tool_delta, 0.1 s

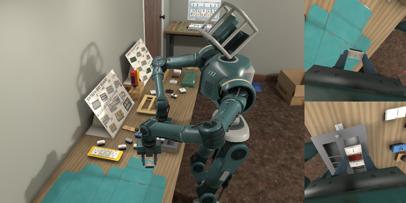R 39 987 1204, 0 100 0, -97 0 25, 44. L -27 906 905, 0 100 0, 100 0 5, 44. Base. Camera 1047, -1 53 85, 100 2 0

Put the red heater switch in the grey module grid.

R499499517500500500486 L500500500500500500486 B500500500
